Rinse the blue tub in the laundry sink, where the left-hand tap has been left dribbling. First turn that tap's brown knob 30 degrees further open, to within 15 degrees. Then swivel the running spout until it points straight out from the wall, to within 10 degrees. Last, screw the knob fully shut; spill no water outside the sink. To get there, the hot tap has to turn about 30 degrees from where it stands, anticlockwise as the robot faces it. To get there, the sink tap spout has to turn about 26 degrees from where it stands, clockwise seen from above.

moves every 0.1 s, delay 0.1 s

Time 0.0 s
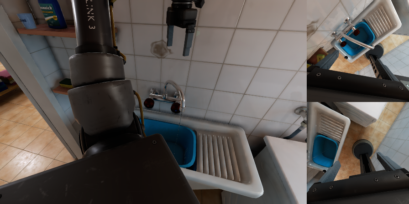C539 R572548270500600500538500408110e559469201 L521540379500600500538500408110e468475342

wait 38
L495509506500498499482e494502502
L489521513500495499500e486508508
L482533519501493498500
L478541524501491497500
L476545524501489496500
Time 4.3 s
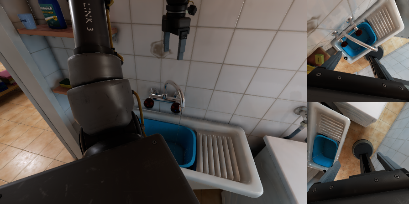C539 R572548270500600500538500408110e559469201 L515550385502600501545500411092e459482350

L476547521501488496500e467528519
L476548517502488495500e467528515
L477547513502487495500
L479548511502486495500
L480550511502485495500
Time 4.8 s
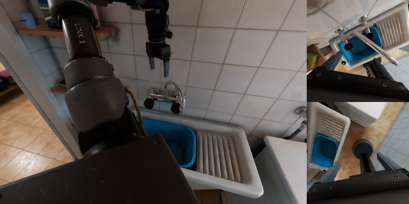C539 R572548270500600500538500408110e559469201 L503576395510599504564497423092e441500360

L482552510502485495500
R500500500 L484551508501484495500
L486551505501484495500
L489551503502483495500
L493551503502482496500
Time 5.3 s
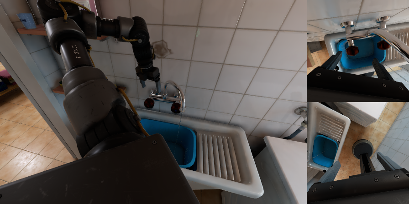C539 R572548270500600500538500408110e560469200 L494604399518598511583491445092e429519364

L496550503501482496500
L499545503500485497500
L501537502500487498500
L502526502501490498500
L502518501501493499500
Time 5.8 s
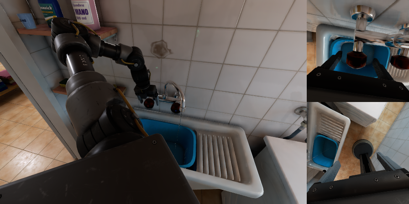C539 R572548270500600500538500408110e560469200 L493627400519597517594486470092e430530368

L501508499
L500502499500499500500
hold
hold
hold
